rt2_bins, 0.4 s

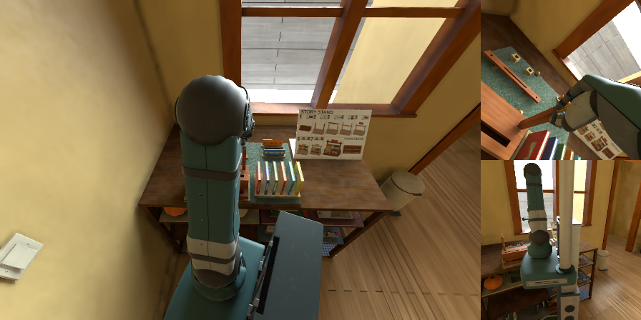R 164 -492 277, -9 -7 -99, 31 -95 4, 5, tips 16 32 124, 16 59 125, 7 45 63. Base. Head -70 47. Camera -33 98 843, 23 -64 -73, -94 -34 0

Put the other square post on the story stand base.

0 128 128 121 128 128 128 255 128 128 128 128 128 128 128 128 128 128 128 128 128 128
